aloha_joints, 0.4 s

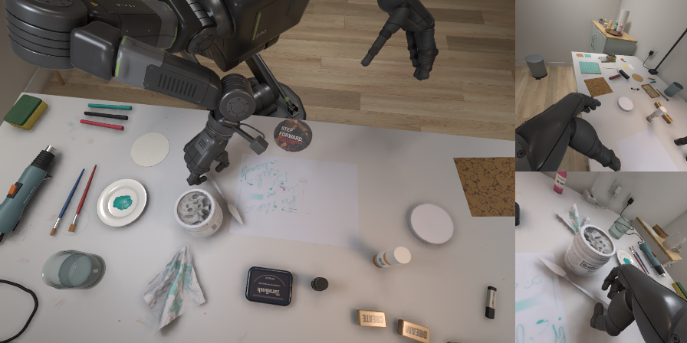R joints -2 128 18 135 -93 92 -31, 399 -391 776, 1 -3 -100, 0 -100 3, 14, tips 17 26 107, 17 67 108, 6 43 75, -10 40 66, -21 39 60. L joints 135 28 -77 122 -110 97 -26, 516 10 969, 42 -60 -68, -72 -68 15, 96, tips 15 12 123, 21 -106 124, 4 -106 125, -13 -107 122, -28 -104 102. Torso joints 81. Camera 689 -434 1381, -35 21 -91, 59 80 -4
[2.350, 0.494, -1.353, 2.134, -1.912, 1.700, -0.450, 1.00, 0.015, 0.012, 0.123, 0.021, -0.106, 0.124, 0.004, -0.106, 0.125, -0.013, -0.107, 0.122, -0.028, -0.104, 0.102, -0.036, 2.231, 0.307, 2.354, -1.615, 1.611, -0.545, 0.15, 0.017, 0.026, 0.107, 0.017, 0.067, 0.108, 0.006, 0.043, 0.075, -0.010, 0.040, 0.066, -0.021, 0.039, 0.060, 0.081]

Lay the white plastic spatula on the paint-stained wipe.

[2.349, 0.495, -1.353, 2.132, -1.913, 1.699, -0.452, 1.00, 0.015, 0.012, 0.123, 0.021, -0.106, 0.124, 0.004, -0.106, 0.125, -0.013, -0.107, 0.122, -0.028, -0.104, 0.102, -0.058, 2.194, 0.276, 2.353, -1.661, 1.574, -0.542, 0.14, 0.017, 0.026, 0.107, 0.017, 0.067, 0.108, 0.006, 0.043, 0.075, -0.010, 0.040, 0.066, -0.020, 0.039, 0.060, 0.081]
